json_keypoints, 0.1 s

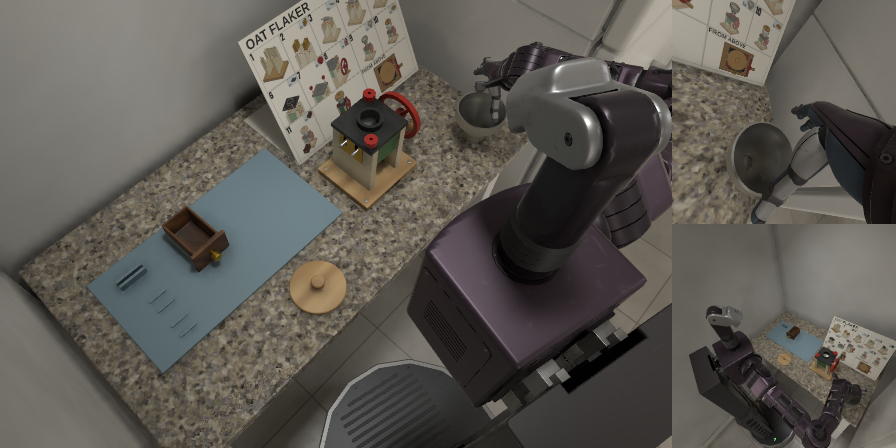R 463 -405 137, 0 0 -100, 90 -43 -1, 81, tips 12 -29 91, 18 108 94, 4 108 93, -11 93 96, -26 81 88. Base. Camera -59 289 1001, 42 -26 -87, -52 -85 0
{"arm": {"points": [463.8, -405.0, 257.0, 417.9, -382.8, 137.3, 508.6, -426.3, 136.8], "thumb": [11.6, -29.5, 90.8], "index": [17.8, 108.0, 93.8], "middle": [3.6, 108.0, 93.1], "ring": [-11.5, 92.8, 96.3], "little": [-25.7, 81.4, 88.0]}, "base": [0.0, 0.0, 0.000]}

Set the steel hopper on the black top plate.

{"arm": {"points": [463.8, -405.0, 257.1, 417.9, -382.7, 137.4, 508.5, -426.2, 136.8], "thumb": [12.2, -31.4, 88.9], "index": [17.6, 112.2, 88.4], "middle": [3.0, 110.8, 90.5], "ring": [-10.5, 107.9, 89.3], "little": [-26.2, 104.8, 70.3]}}
